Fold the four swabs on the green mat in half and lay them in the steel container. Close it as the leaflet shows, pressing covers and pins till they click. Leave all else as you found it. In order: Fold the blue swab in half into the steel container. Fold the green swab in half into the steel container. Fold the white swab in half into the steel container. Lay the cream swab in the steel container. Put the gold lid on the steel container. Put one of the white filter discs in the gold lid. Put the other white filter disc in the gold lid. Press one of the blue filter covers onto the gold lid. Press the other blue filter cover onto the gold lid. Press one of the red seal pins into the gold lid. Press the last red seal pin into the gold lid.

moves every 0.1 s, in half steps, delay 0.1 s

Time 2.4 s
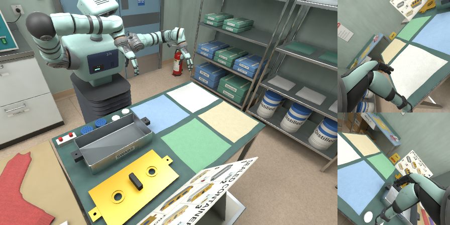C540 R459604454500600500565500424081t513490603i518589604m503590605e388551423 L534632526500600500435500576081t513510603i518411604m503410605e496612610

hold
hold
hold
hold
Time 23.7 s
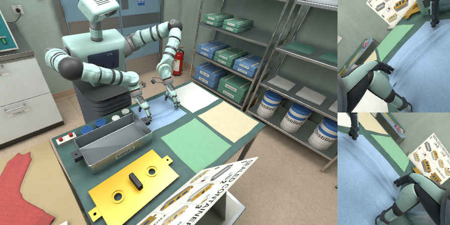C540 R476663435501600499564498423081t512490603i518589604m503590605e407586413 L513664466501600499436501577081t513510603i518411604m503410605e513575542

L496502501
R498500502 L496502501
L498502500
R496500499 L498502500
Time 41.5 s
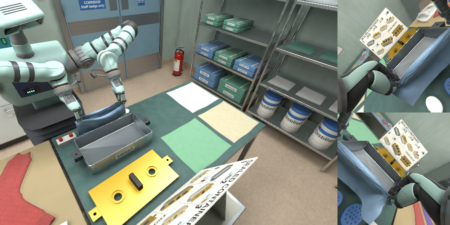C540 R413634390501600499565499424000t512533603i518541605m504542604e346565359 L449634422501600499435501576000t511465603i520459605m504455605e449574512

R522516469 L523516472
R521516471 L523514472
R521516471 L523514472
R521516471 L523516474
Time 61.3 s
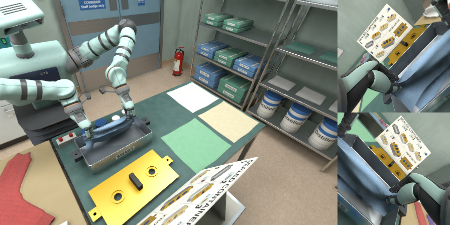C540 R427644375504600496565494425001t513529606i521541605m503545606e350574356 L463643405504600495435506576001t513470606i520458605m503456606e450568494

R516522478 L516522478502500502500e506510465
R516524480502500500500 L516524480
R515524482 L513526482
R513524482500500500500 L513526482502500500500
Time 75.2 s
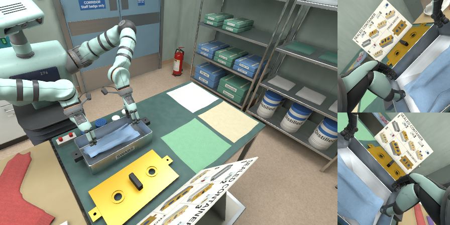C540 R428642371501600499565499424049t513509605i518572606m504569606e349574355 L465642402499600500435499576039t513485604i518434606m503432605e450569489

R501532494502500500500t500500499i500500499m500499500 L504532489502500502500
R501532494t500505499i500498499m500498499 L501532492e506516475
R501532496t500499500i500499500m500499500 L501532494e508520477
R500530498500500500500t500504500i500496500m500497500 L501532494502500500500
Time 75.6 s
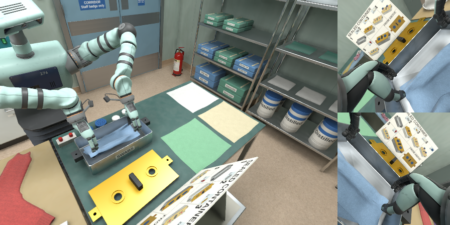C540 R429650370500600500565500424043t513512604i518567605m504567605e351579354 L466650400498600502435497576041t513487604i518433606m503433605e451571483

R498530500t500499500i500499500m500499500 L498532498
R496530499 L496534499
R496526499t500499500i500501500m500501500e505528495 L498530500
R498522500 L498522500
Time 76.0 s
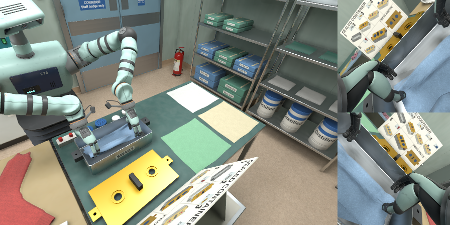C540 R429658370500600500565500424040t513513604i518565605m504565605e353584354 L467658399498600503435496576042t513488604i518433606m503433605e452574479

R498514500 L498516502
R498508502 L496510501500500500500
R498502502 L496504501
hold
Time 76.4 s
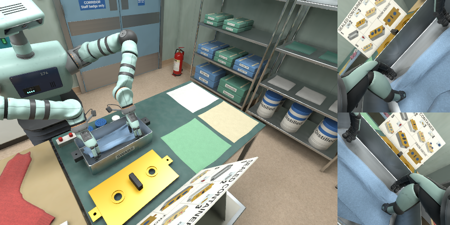C540 R430662369500600500565500424041t513513604i518566605m504566605e353587354 L467663399498600503435496576042t513488604i518433606m503433605e453576477

R496498499
hold
Rt500503500i500497500m500497500 Lt500497500i500503500m500503500
Rt500505500i500495500m500495500 Lt500495500i500505500m500505500
Rt500505500m500495500 Li500505500m500505500
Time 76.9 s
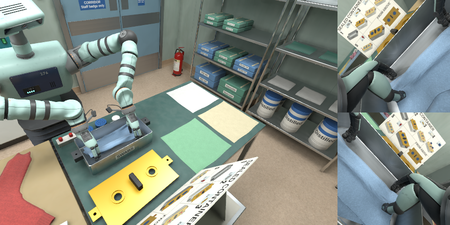C540 R429662369500600500565500424039t513514604i518565605m504565605e353588354 L467663399498600503435496576040t513487604i518434606m503434605e453576477

Rt500504500i500495500m500495500 Lt500496500i500506500m500505500
Rt500504500i500496500m500495500 Lt500496500i500506500m500505500
Rt500504500i500496500m500495500 Li500506500m500505500
Rt500504500i500496500m500495500 Lt500496500i500506500m500505500
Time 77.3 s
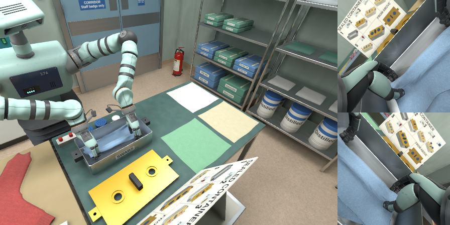C540 R429662369500600500565500424028t513519604i518559605m504559605e353588354 L467663399498600503435496576028t513482604i518441606m503441605e453576477

Rt500504500i500496500m500495500 Lt500496500i500506500m500505500
Rt500504500i500496500m500495500 Lt500496500i500506500m500505500
Rt500504500i500496500m500495500 Lt500496500i500506500m500506500
Rt500504500i500496500m500495500 Lt500496500i500506500m500506500
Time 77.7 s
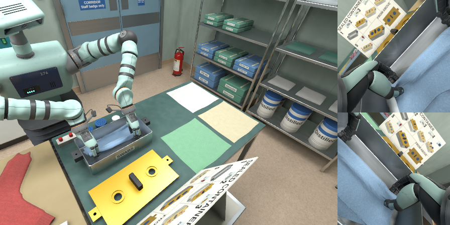C540 R429662369500600500565500424018t513523604i517554605m504553605e353588354 L467663399498600503435496576018t513478604i518448606m503446606e453576477

Rt500504500i500496500m500495500 Lt500496500i500507500m500506500
Rt500504500i500495500m500495500 Lt500495500i500507500m500506500
Rt500505500i500495500m500495500 Lt499495500i500507499m500506500
Rt500505500i500495500m500494500 Lt500495500i500508498m500506500
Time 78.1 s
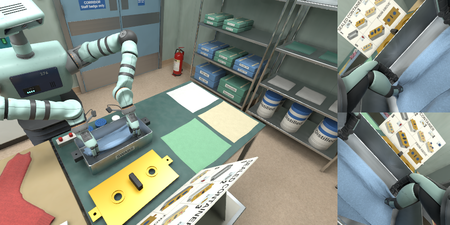C540 R429662369500600500565500424009t513527605i518549605m504547606e353588354 L467663399498600503435496576008t513474605i518454606m503453606e453576477

Rt500505500i500495500m500494500 Lt500493500m500507499
Rt499506500i500495500m500494500 Lt501492499m500507499
Rt499507499i500494499m500493499
Rt499504499i500493498 Lt501490497i499506497m501504498
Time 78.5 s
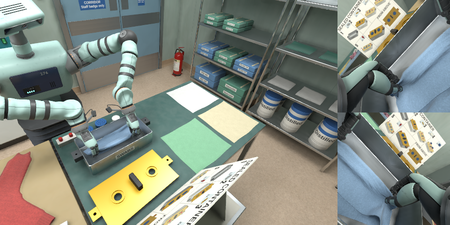C540 R429662369500600500565500424004t513528606i518546606m504543607e353588354 L467663399498600503435496576002t512473606i519459605m503458606e453576477

Rt500506498i500495499m500496498 Lt501485495i498509496m501505497
Rt500512497i499494498m500495497 Lt501482494i498511495m501506496
Rt501517495i499492497m501494496
Rt501520494i499490496m501493496
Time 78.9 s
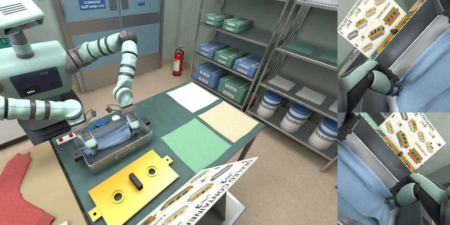C540 R429662369500600500565500424003t513528606i518543606m503542607e353588354 L467663399498600503435496576000t513472605i519459605m504459606e453576477

hold
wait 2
R498492500 L498492502
R498484500 L498484502
R498478502 L498476502
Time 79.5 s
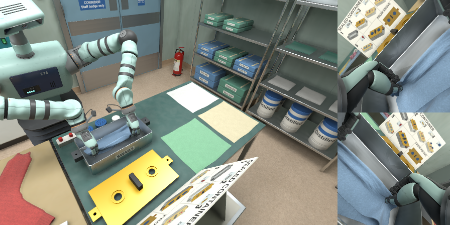C540 R429662369500600500565500424002t513528606i519543606m504543607e353587354 L467663399498600503435496576000t513472605i521460605m504459606e453576477

R496472501 L496470501498500500500
R496464501 L493464503
R496458501 L493458505498500498500
R493456503 L493456507
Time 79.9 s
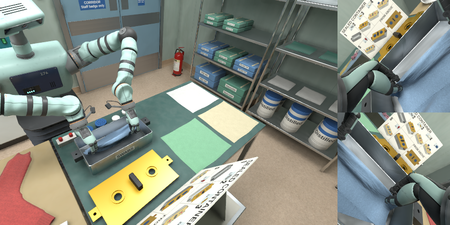C540 R429656370500600500565500424002t513529606i519543606m504543607e352584354 L467657399498600502435497576000t513472605i521460605m504459606e452573480

R493458507 L493456507
R493460507 L490458508e499494520
R491460507 L488458510498500498500
R490460508 L488458510
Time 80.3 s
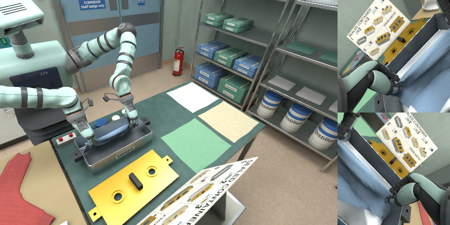C540 R428647371500600500565500424002t513529606i519543606m504543607e350578355 L465648401499600501435498576000t513472605i521460605m504459606e451570485

R490460510 L488456510
R488460508 L490456510
R488460508 L490460510
R491466507 L490464508
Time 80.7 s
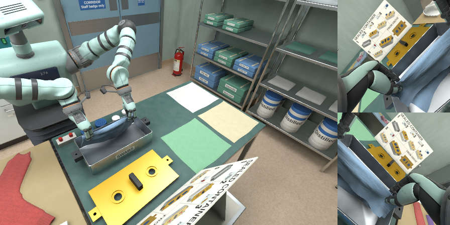C540 R427639372500600500565500424002t513529606i519543606m504543607e348572355 L464639403499600500435499576000t513472605i521460605m504459606e450568491

R493472507 L491470507
R493478505 L493476505
R493484503 L493482503498500500500
R496490501
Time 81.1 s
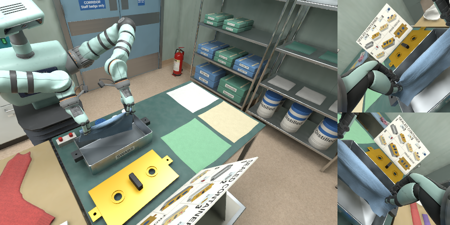C540 R426633374500600500565500424002t513529606i519543606m504543607e346569356 L462633404499600500435499576000t513472605i521460605m504459606e449567494

hold
L498496502
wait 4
L496496501
R495492503 L493492505
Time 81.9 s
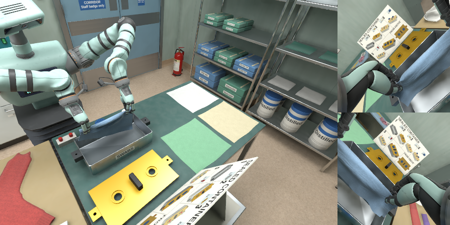C540 R425632374500600500565500424002t513529606i519543606m504543607e346568356 L462632405500600500435500576000t513472605i521460605m504459606e449567495

R491486507 L490488508
R488480510 L488480512
R486476512 L485474516
R483468515 L483468517
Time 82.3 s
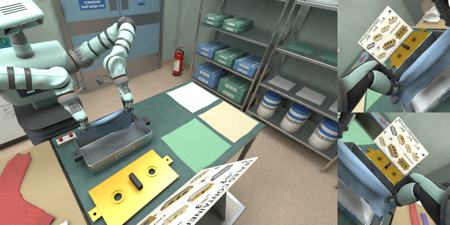C540 R424630375500600500565500424002t513529606i519543606m504543607e345567357 L461630406500600499435500576000t513472605i521460605m504459606e448567497

R483462517 L481462517
R485464514 L483464515
R488468512 L486468512
R490476510 L490476508
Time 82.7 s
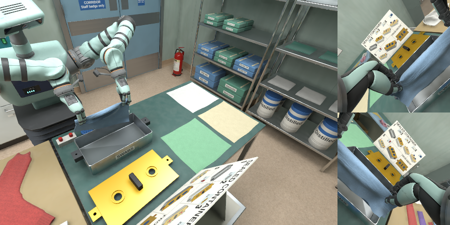C540 R422623379500600500565500424002t513529606i519543606m504543607e343562358 L457623410500600499435500576000t513472605i521460605m504459606e447566502

R491484507 L493482507
R493490503 Le502504498
L496494501
hold
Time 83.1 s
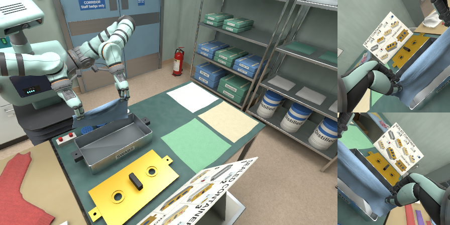C540 R420620380500600500565500424002t513529606i519543606m504543607e342560359 L456619411500600500435500576000t513472605i521460605m504459606e447567503

hold
B500501500
B499507500
B497517500
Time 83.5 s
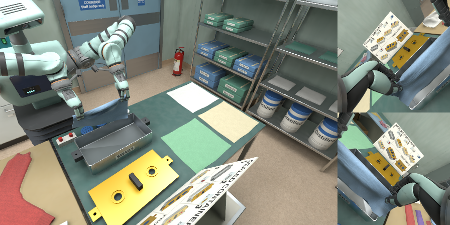C540 R420620380500600500565500424002t513529606i519543606m504543607e342560359 L456619411500600500435500576000t513472605i521460605m504459606e447567504

B496529500
B495540500
B493549500
L505500507500500500500 B492555500
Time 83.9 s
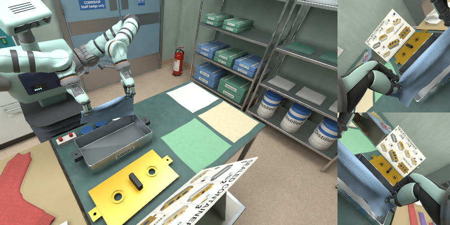C540 R428619388501600501565500424002t513529606i519543606m504543607e350560368 L464619420500600500435500576000t513472605i521460605m504459606e456567513

B492560501
B492562501
B491562500
B491560500
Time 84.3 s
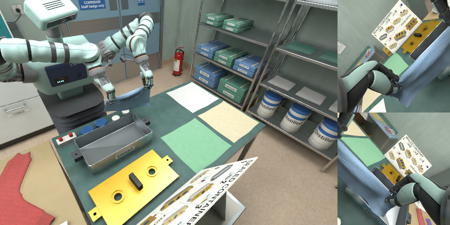C540 R446620409500600500565500424002t513529606i519543606m504543607e368560388 L482620440500600500435500576000t513472605i521460605m504459606e473567532

B492557500
B494550501
B494542501
B495532500
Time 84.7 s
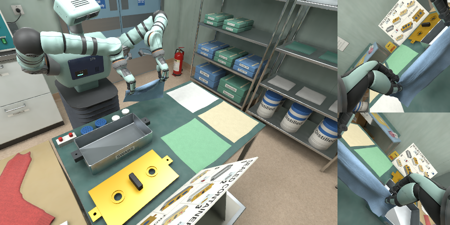C540 R464619429500600500565500424002t513529606i519543606m504543607e385560407 L500620460500600500435500576000t513472605i521460605m504459606e490567551

B497521500
B499509500
hold
hold
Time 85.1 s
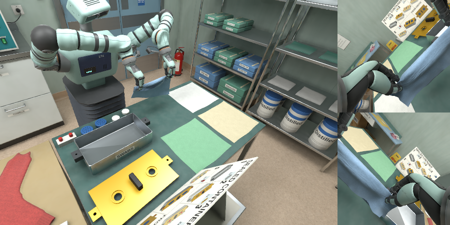C540 R471620436500600500565500424002t513529606i519543606m504543607e391560414 L507620468500600500435500576000t513472605i521460605m504459606e497566558

hold
hold
hold
hold
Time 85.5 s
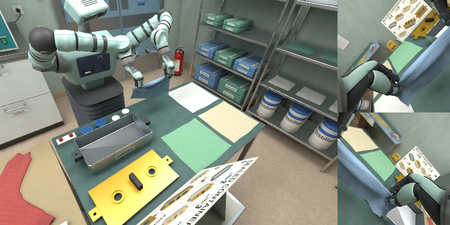C540 R470620435500600500565500424002t513529606i519543606m504543607e392560414 L506620466500600500435500576000t513472605i521460605m504459606e497567559

hold
hold
hold
hold
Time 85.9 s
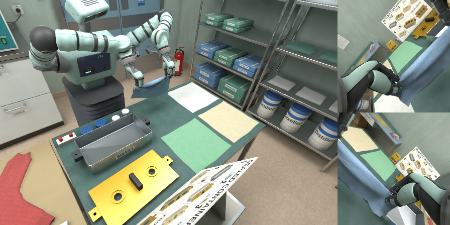C540 R470620435500600500565500424002t513529606i519543606m504543607e392560414 L506620467500600500435500576000t513472605i521460605m504459606e497567559

hold
R499502504 L499502504
R499510506 L499508504
R501516506 L501516506
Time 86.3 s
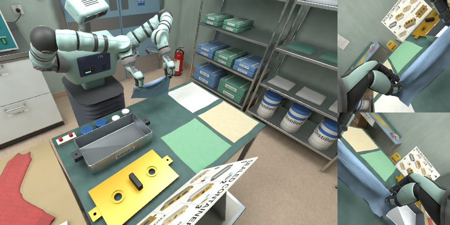C540 R470620436500600500565500424002t513529606i519543606m504543607e392560414 L506620467500600500435500576000t513472605i521460605m504459606e497567559

R503522509 L503522509
R504528513500502500500 L504528511500502500500
R505534515 L506534513
R505536515 L507536516
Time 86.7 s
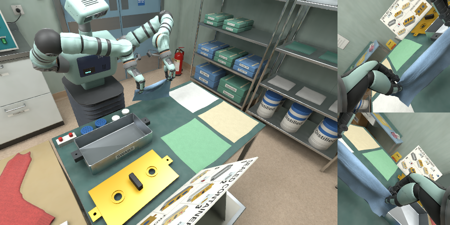C540 R471626438500600500565500424002t513529606i519543606m504543607e395562415 L507626469500600500435500576000t513472605i521460605m504459606e498569560

R504536515 L508534514498502498500
R506534513498502498500 L506534511
R507534509 L507534509
R511530498 L513530498
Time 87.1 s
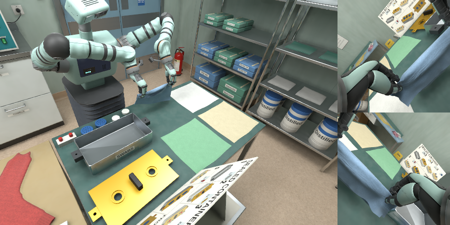C540 R473634441501600500564499423002t513529606i519543606m504543607e400567417 L510634471501600499436501577000t513472605i521460605m504459606e499572562

R515528486 L515526486
R518524479 L516524478
R519522475 L519522473
R519522473 L519520473
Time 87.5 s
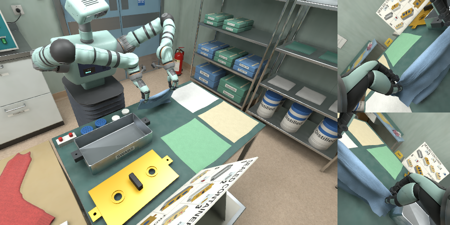C540 R477641439501600499564499423002t513529606i519543606m504543607e403572417 L514641469500600500436501577000t513472605i521460605m504459606e500572558

R519522473 L521520475e507504461
R519520475 L521520475
R521520475 L519520473
R519520473 L519520475
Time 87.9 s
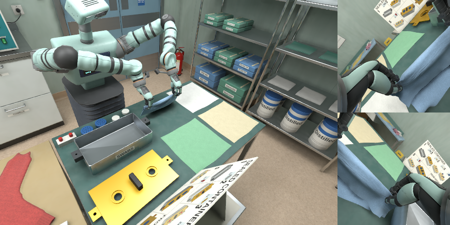C540 R482647433500600500564499423002t513529606i519543606m504543607e405577416 L519647463500600500436501577000t513472605i521460605m504459606e501571549

R517524474 L519522475
R518524477 L519522475
R518526477 L516524476
R516526476 L516526478
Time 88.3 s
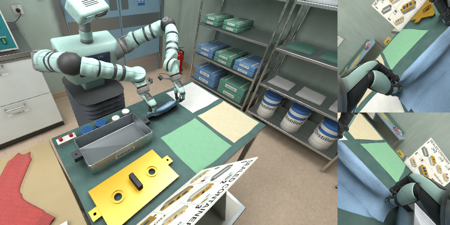C540 R487653427500600500564499423002t513529606i519543606m504543607e407583415 L524653457500600500436501577000t513472605i521460605m504459606e502572540

R516526476 L516526478
R514524480 L514524480e507524471
R509524485 L511524486e509528481
R498520500 L500518500e507520493
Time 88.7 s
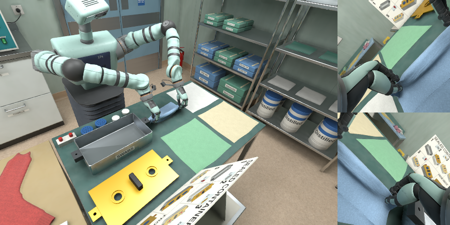C540 R491659422500600500564499423002t513529606i519543606m504543607e409589415 L528659452500600500436501577000t513472605i521460605m504459606e503576533

R490512510 L488510510e506512503
R485506514 L485506514
R486504512 L488504512
hold
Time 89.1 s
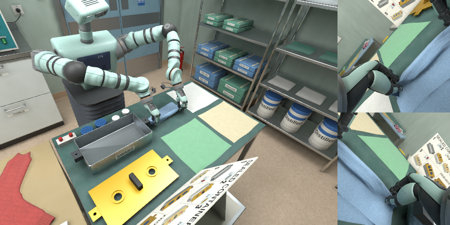C540 R491663423501600499564499423002t513529606i519543606m504543607e410591416 L527663453501600499436501577000t513472605i521460605m504459606e504579534

L496498501
R496502501
hold
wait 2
L498500502
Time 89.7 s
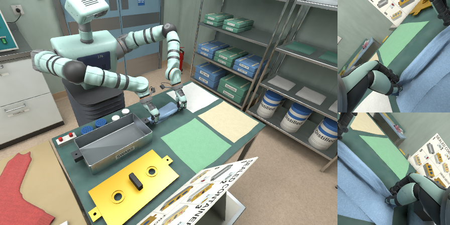C540 R490663423501600499564499423002t513529606i519543606m504543607e410591416 L526664454501600499436501577000t513472605i521460605m504459606e504579534

hold
hold
L496500499
hold
hold
L496500501
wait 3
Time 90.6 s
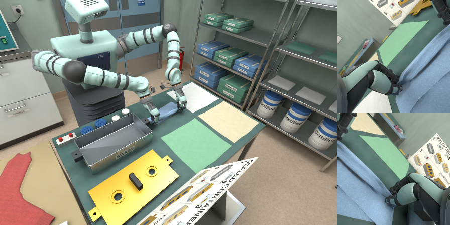C540 R490663423501600499564499423002t513529606i519543606m504543607e410591416 L526664454501600499436501577000t513472605i521460605m504459606e504579534

Rt501515495i498494497m500495497 Lt501486495i496506497m500503498
R493500503t500501498i499507500m499508499 L493500503t500499498i498493501m499490500
R491500505t499485499i500522501m499520500 L493500505t500514500i498477502m500476501
R491500505t499479499i500525499m500522499 L493498505t501520500i500475501m500473500
R493498505t499478500i500522499m500520499 L493496505t501523500i499474499m501480499
R495496505t500488499i499511498m501513498 L493496505t501520499i499486499m500489499
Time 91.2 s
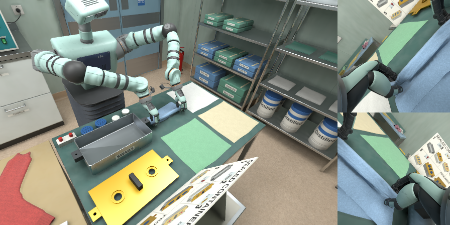C540 R489664424501600499564499423027t513520605i518560607m503558607e410590415 L526664454501600499436501577024t512478605i519443607m503440607e504579535

R495496505i500504499m500506499 L495498505t501515498m500496499
R493496505 L495498505t500510498
R493496505 L493496505t499502500
R493498505 L493496505t499498500
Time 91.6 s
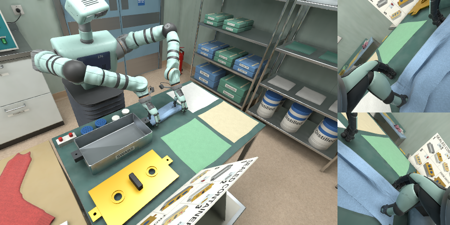C540 R489664425501600499564499423050t512508604i518571605m503570605e409590415 L525665455501600499436501577055t514498603i518430606m503430605e504579536

R493498505 L493496505t499494501
R493500503 L493498505t500494501
R493502503 L493498505t500495501
R495500505 L493496505
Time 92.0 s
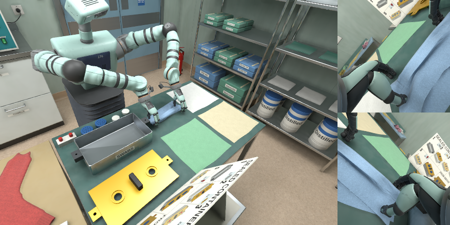C540 R488664426501600499564499423050t513508604i518571605m503570605e409590415 L524664456501600499436501577052t513494604i518430606m503430605e504579537

R495500505 L493498503
R493500505 L493502503
R493500505t500500501 L493504505
R493502505 L495504505
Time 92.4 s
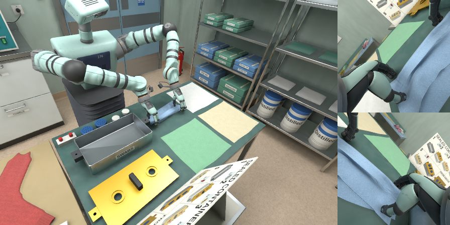C540 R487664427501600499564499423049t513509604i518571605m503570605e409590415 L523664457501600499436501577048t512491605i518430606m503430605e504579537

L497504506500500500500
L497504504t502503500
Lt502505500
Rt500496500 Lt502506500
